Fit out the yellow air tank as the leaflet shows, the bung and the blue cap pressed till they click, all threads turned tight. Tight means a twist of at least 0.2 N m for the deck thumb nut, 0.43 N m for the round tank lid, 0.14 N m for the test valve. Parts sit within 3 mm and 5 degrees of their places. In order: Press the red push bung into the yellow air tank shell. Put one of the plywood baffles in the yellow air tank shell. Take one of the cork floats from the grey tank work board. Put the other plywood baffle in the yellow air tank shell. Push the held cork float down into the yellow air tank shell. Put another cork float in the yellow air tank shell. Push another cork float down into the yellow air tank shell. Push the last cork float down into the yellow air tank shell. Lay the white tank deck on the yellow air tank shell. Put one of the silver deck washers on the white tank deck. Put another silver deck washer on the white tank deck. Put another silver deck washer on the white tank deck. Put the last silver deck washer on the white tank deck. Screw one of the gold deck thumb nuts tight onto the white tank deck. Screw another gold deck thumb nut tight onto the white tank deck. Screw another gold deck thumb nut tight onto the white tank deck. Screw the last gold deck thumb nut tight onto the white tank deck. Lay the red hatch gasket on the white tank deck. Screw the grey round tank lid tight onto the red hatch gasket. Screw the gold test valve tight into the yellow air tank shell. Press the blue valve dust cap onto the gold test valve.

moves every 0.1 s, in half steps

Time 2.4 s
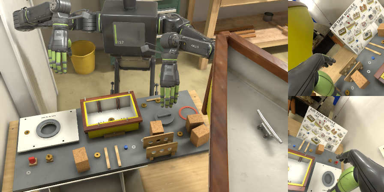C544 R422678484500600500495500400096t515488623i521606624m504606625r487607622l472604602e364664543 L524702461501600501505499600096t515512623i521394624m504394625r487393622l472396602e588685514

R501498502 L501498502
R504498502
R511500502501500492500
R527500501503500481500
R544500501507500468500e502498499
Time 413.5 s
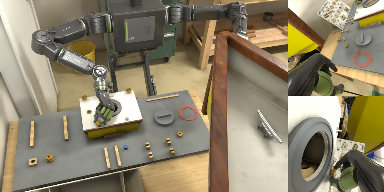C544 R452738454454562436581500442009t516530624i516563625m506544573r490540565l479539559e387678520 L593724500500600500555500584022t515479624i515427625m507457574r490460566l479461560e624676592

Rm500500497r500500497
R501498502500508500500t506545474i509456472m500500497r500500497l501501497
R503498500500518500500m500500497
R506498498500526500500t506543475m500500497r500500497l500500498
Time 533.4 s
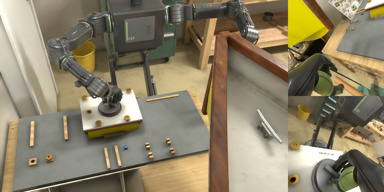C544 R462733478500600500532500595022t515528625i521564626m504566626r487565622l472568609e408679507 L611724511500600500539500592022t515479624i515427625m507457574r490460566l479461560e625680607

Rt500505500i500493500m500494500r500494500l500495500
Rt500505500i500492499m500494500r500494500l500495500
Rt500505500i500497499m500494500r500494500l500495500
Rt500500499m500494500r500494500l500496500
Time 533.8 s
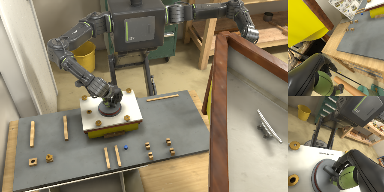C544 R462733478500600500532500595012t515532625i522559627m504558626r487558622l472562609e408679507 L611724511500600500539500592022t515479624i515427625m507457574r490460566l479461560e625680607

Rm500496500r500494500l501496500
Rt501510497i499492497m500498498r500498499l501493500
R497500500t502519494i499488496m500497497r501497499
Rt503526491i499485495m501494497r501496498
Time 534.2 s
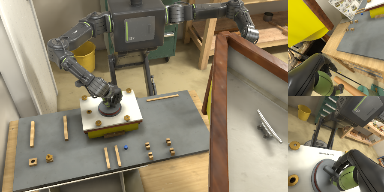C544 R462733478500600500532500595010t515533624i521558626m504557625r487555622l473554609e408679507 L611724511500600500539500592022t515479624i515427625m507457574r490460566l479461560e625680606

Rt502524491m501494497l500498500
Ri498484494
Rm500493497
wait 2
R498502501
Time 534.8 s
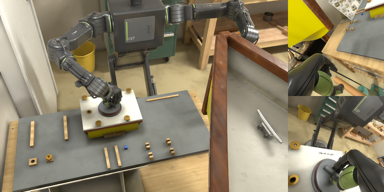C544 R462733478500600500532500595009t515534624i520558626m504557626r487555622l473552609e408679507 L611724511500600500539500592022t515479624i515427625m507457574r490460566l479461560e625680606

R498502501500504500500
R497502500500526500500
R497502500500552500500e462498519
R497504500500580500500
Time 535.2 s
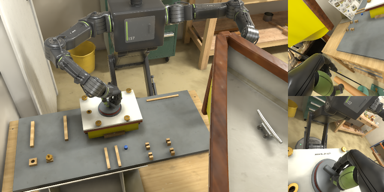C544 R462733478500600500556500583009t515534624i520558626m504557625r487555622l473552609e404679508 L611724511499600500539500592022t515479624i515427625m507457574r490460566l479461560e625680606

R496504501500604500500
R494504499499614498500e411496564
R494504499499614498500
R494504499500606500500
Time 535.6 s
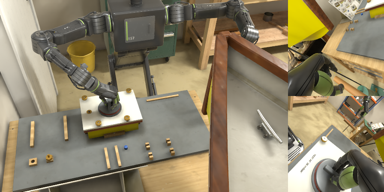C544 R462733478500600500599500516008t515534624i520558626m504557626r487555622l473552609e387678520 L611724511499600500539500592022t515479624i515427625m507457574r490460566l479461560e625680606

R494504499500596500500e450484554
R494504502499588498500
R494504502499582498500
R494504502502576499500
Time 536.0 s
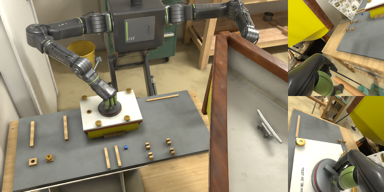C544 R462733478500600500589500455008t515534624i520558626m504557626r487555622l473552609e379675529 L611724511499600500539500592022t515479624i515427625m507457574r490460566l479461560e625680606

R494504502502574499500
R495504503500574500500t501523492m500494497r501495498e496514501
R495504503500574500500
R494504502500580500500
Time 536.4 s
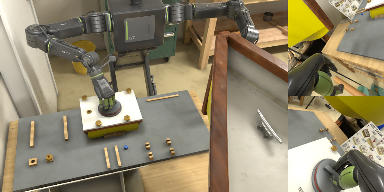C544 R462734478500600500552500415008t515534624i520558626m504557625r488555622l473552609e378676530 L611724511500600500539500592022t515479624i515427625m507457574r490460566l479461560e625679606

R495504503500588500500
R495504503500594500500e549480451
R495504503501604502500
R495504503501610502500e589476431
